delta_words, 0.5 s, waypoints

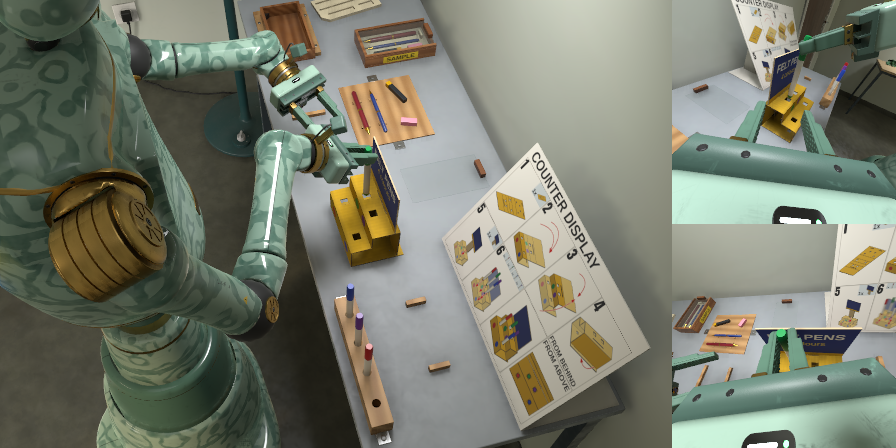R 59 1047 880, 75 51 41, 49 0 -87, 12. L -17 1100 1006, 63 25 -73, -76 1 -65, 50. Base. Camera 1268, 0 82 57, 100 0 0

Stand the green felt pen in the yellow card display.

R right 2 down 57 tipaway 0 close 5 L right 0 B500500500
